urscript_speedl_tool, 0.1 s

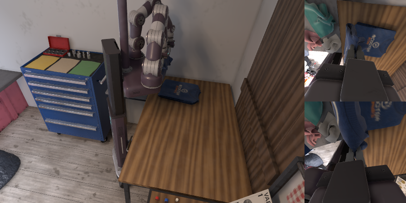R 93 749 1364, 0 100 0, 96 0 -30, 10. L 160 750 1570, 0 100 -1, 95 0 -30, 10. Base. Camera 1865, 2 64 77, 100 -3 0

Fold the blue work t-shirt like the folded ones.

speedl(in_tool([-0.004, -0.001, -0.001, 0.00, 0.00, 0.00]), a=5) # right
rq_move(238) # right
speedl(in_tool([-0.004, -0.001, -0.002, 0.00, 0.00, 0.00]), a=5) # left
rq_move(236) # left
set_base([0.001, 0.000, 0.01])
